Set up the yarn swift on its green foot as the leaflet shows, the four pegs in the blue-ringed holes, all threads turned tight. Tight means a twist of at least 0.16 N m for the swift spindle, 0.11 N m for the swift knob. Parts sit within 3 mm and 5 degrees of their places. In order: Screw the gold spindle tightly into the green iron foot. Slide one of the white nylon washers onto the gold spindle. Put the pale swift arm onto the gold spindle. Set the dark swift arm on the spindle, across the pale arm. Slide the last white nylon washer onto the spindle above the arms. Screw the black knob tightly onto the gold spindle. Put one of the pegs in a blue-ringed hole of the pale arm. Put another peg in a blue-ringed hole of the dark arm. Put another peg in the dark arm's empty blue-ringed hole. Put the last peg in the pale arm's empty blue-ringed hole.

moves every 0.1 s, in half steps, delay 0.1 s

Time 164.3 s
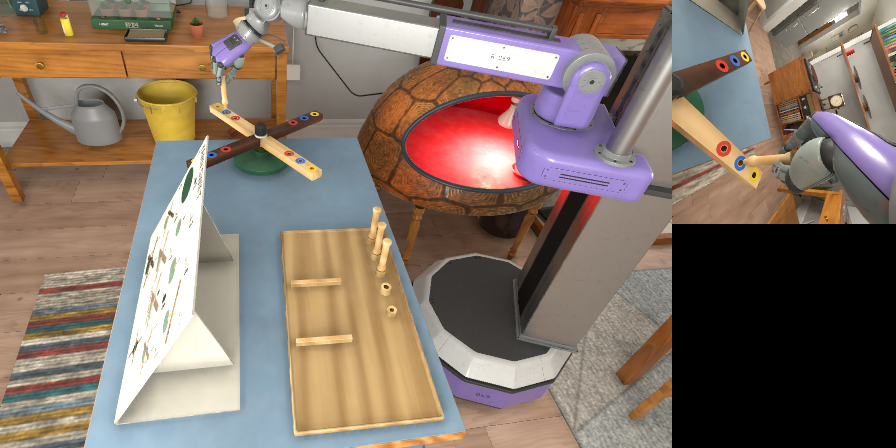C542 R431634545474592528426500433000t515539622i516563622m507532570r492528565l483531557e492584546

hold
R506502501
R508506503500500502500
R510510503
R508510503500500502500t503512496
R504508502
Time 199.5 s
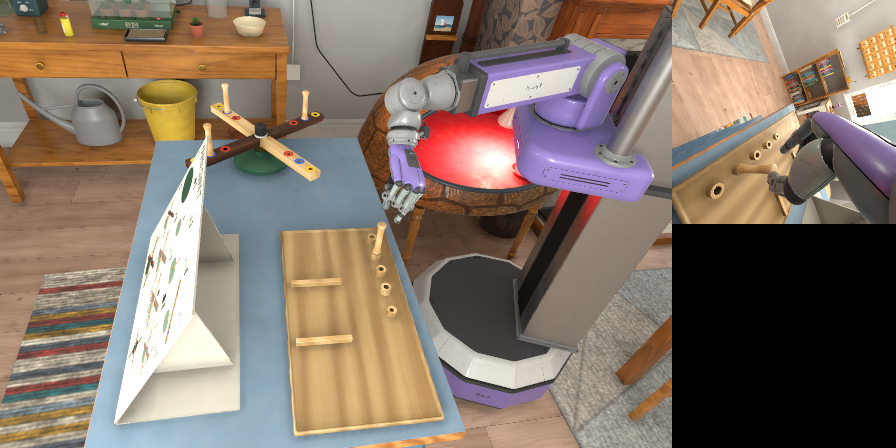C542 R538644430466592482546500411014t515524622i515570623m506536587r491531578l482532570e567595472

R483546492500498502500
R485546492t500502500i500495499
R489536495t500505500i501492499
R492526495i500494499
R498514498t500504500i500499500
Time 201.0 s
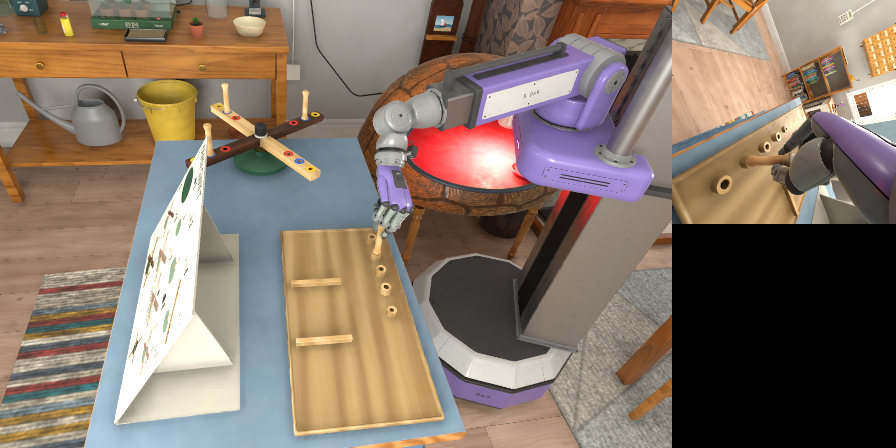C542 R533656428465592482546500411000t515537622i516563622m506536587r491531578l482532570e562604470

Rt502510496i502490498m500498496r501499496l502499496
Rm500498496
R502492500t501511496i502488497m500498496r500499496l502500496
R502480500t501512496m501498496r500499496l501499496
R500466504500502500500m501498496r500499496
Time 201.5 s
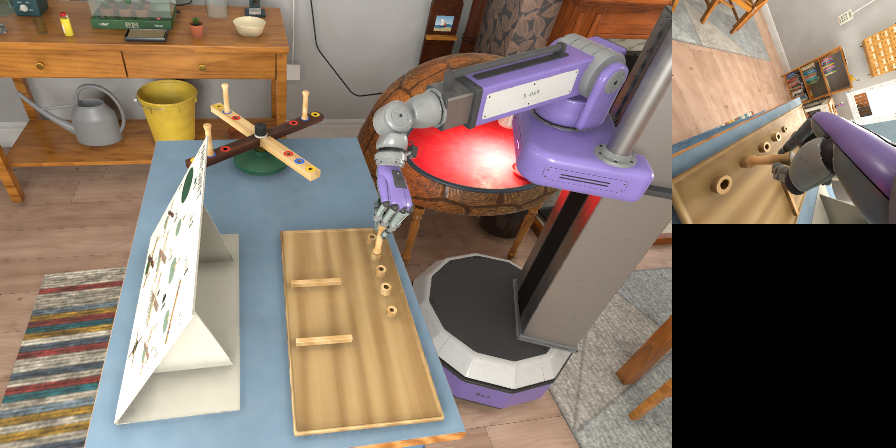C542 R533655428465592482546500411000t515538621i516562622m506534582r492530574l483531565e562602470

R495454511500508500500m500499496r500499496l501499496
R481448530500518500500m500499496r500499496l501500496
R462450554500528500500
R443456574500536500500m500499496r500499496l500500498
R436462583500542502500m500499496r500499496l500500498
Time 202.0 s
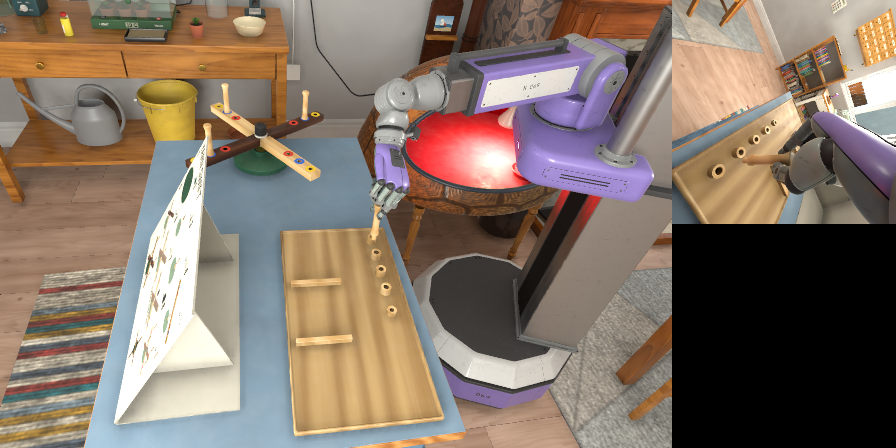C542 R528643435464592487533500406000t515538622i516562622m507533578r492529569l484530559e561593477

R434466585500542502500
R434468587500542502500m500499496r500500497l500501499
R432472589500542500500
R432474589502544500500
R432476589502544502500m500501498r500501498
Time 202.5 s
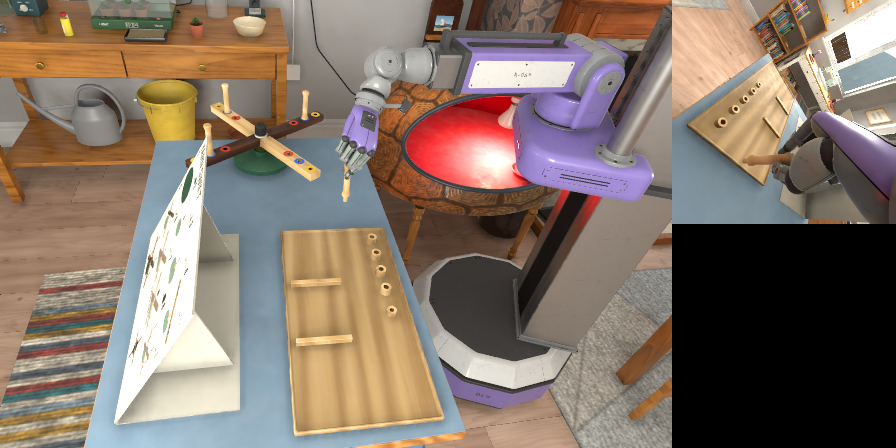C542 R511635458462592500498499400000t515538622i516562622m507531572r492528565l483531557e556587492

R432478589502542502500
R432480587502542502500
R430484587502542500500
R437492580502538502500
R448500569500532502500
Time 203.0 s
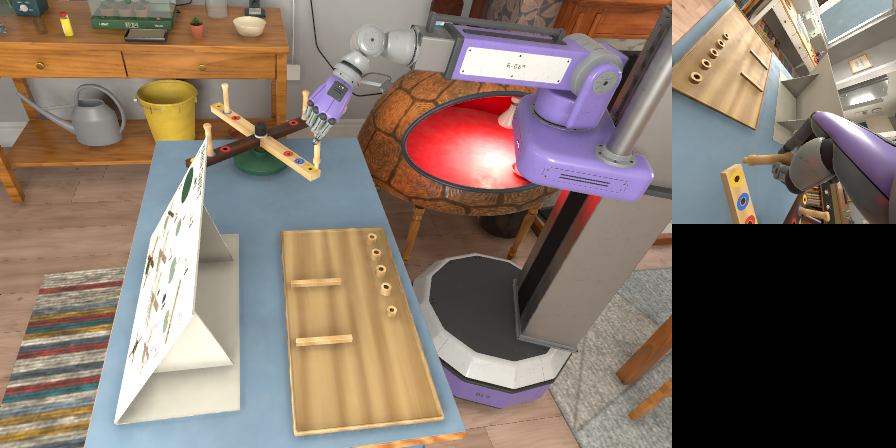C542 R494630480465592514463500407000t515538622i516562622m507532571r492529565l483531557e548583503

R462510550500524502500
R479520528502514500500
R493522511502508500500
hold
hold
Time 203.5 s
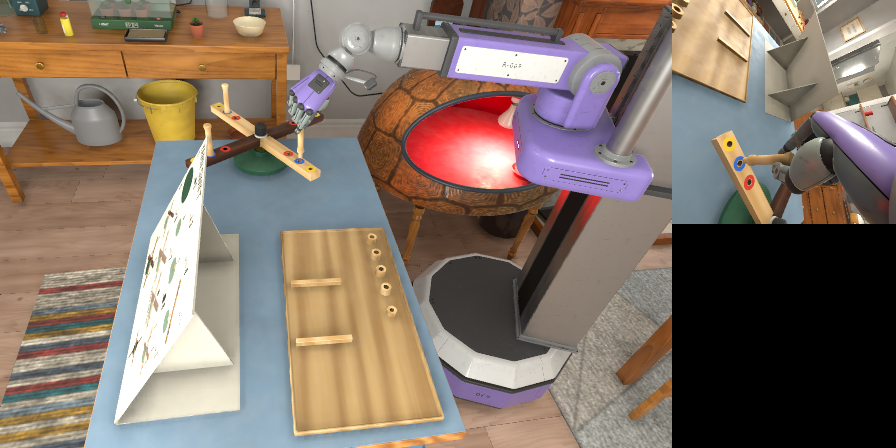C542 R487634489467592520449500414000t515538622i516562622m507532571r492529565l483531557e545585506

hold
R502502500500500502500
R504504502
R506508505502500502500
R506512505502500502500
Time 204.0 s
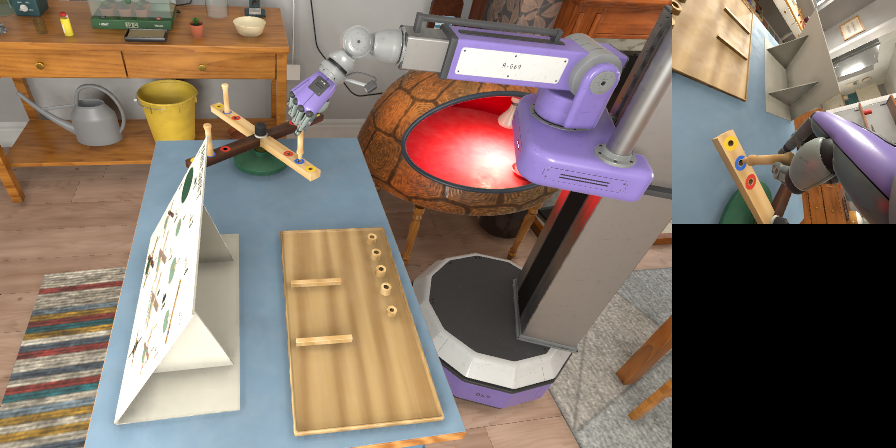C542 R487634489466592520449500414000t515538622i516562622m507532571r492529565l483531557e545586506

R504512502502500502500
R500508502
R498506502
R496506502
R498506500
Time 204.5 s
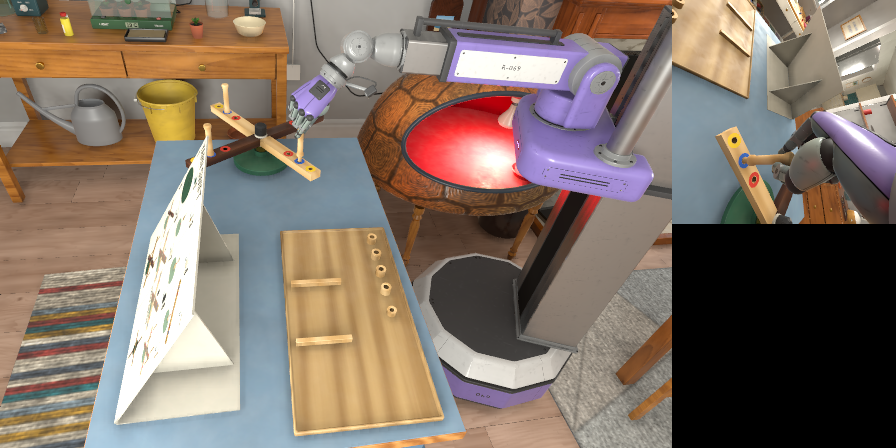C542 R487637490465591521449500414000t515538622i516562622m507532571r492529565l483531557e545588506

R500508500
R504508500
hold
hold
hold
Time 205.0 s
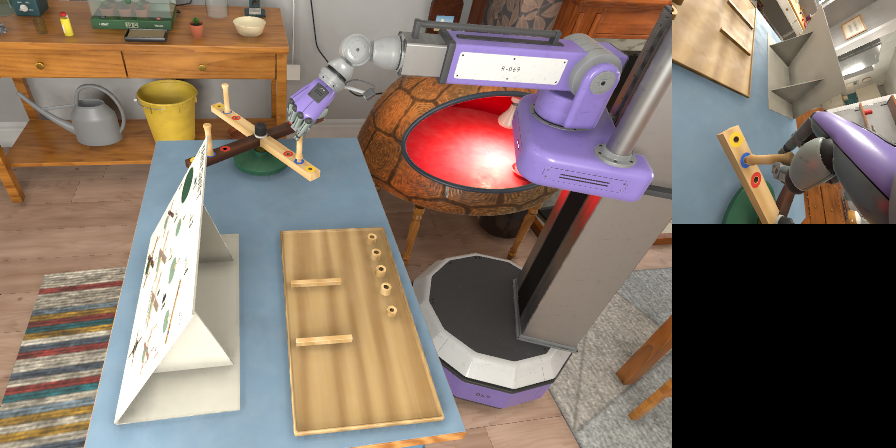C542 R486638490465591521449500414000t515538622i516562622m507532571r492529565l483531557e545589506

R502502502
R502506502
R504510502
R504512502t501509497i501491498m500500499
R504512502t500503499i500497499
R504510502t500499500i500501500m500500501r500500499
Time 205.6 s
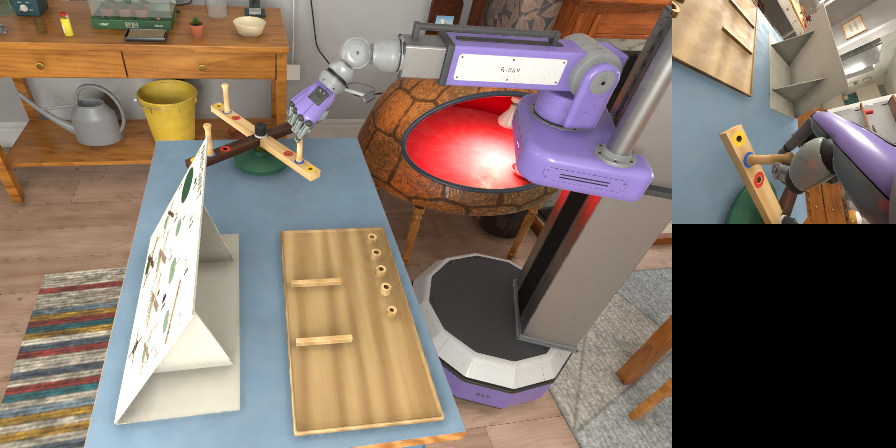C542 R487641490465591521449500414000t515538622i516563622m507532570r492529565l483531557e545591506

R504506500m500500501r500500499
R502502500t500499500r499500500
Rt500499500i500501500r499500500
Rt500497500i500503500r500500499
Rt500492500i500508501m500501503r500500503l500500502
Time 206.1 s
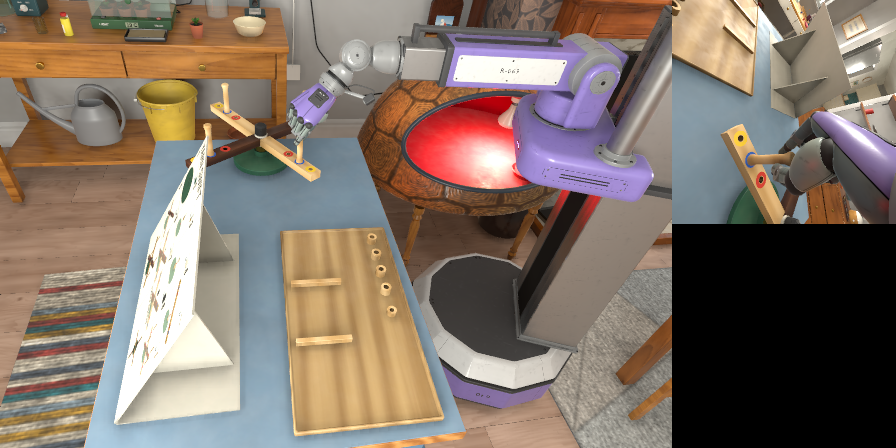C542 R487641490465591521449500414000t515536622i516565622m507532571r492529565l483531557e545592506

Rt500486500i499512501m500500506l500499506
Rt500487500i499511500m500500508r499502509l500500510
Rt500491500m500501506l500500506
Rm500501504r499501506
Ri500499500m500501503r500501503l500501502
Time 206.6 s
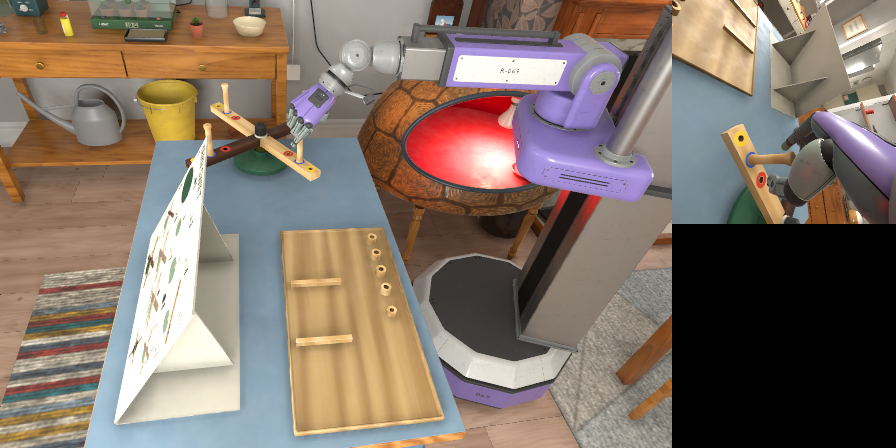C542 R487641490465591521449500414020t515521622i515577623m507534580r491530575l483531565e545592506

Rt500497500i500501500m500501503r500501503l500501502
Rt500494500i500504500m500501503l500502506
R504494498i500503500m500501503r500500502l500501505
R509480495m500501503r500500501l500501502
R515464490m499502504l500500502
R522450486l500500501
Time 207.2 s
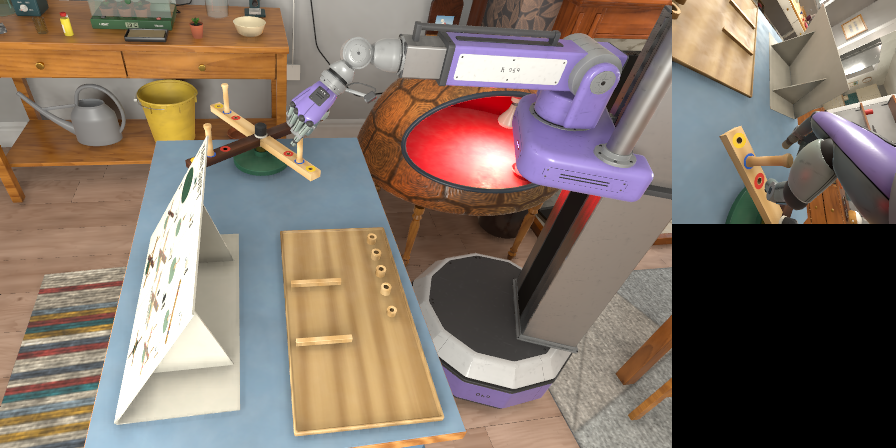C542 R488638489465591521449500414028t515515622i515580623m507535585r491531578l482532570e546589505

R528438481
R537420474
R546412467
R552408466
R554414466
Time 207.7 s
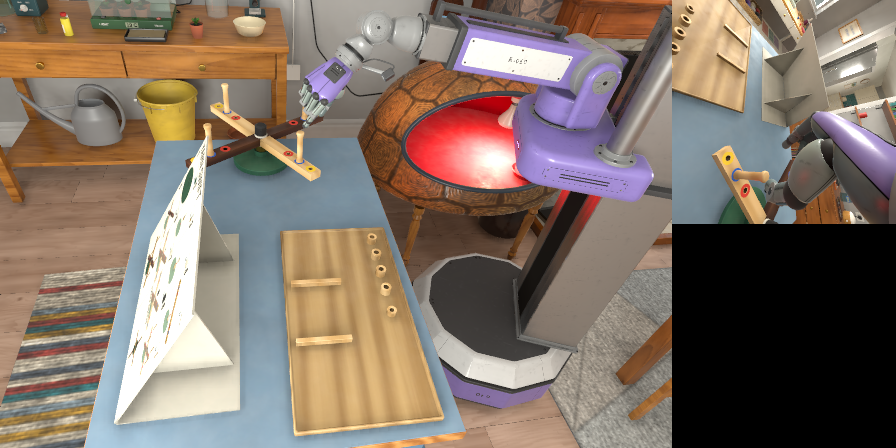C542 R497619482465591521449500414029t515515622i515580623m506536587r491531579l482532570e555574500

R552424470
R543440475
R534456482
R524470487
R513486493
